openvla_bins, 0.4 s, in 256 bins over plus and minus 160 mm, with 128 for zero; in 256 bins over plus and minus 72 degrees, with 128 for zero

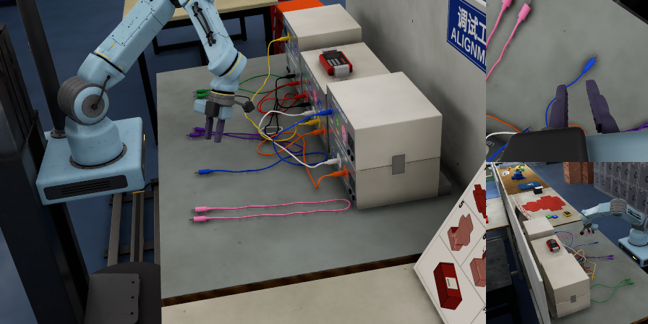R -69 -64 1640, -15 96 23, -76 -26 60, 24. Base. Camera 889, -11 -85 -51

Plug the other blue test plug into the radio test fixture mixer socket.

110 151 148 136 183 161 86 128 128 128
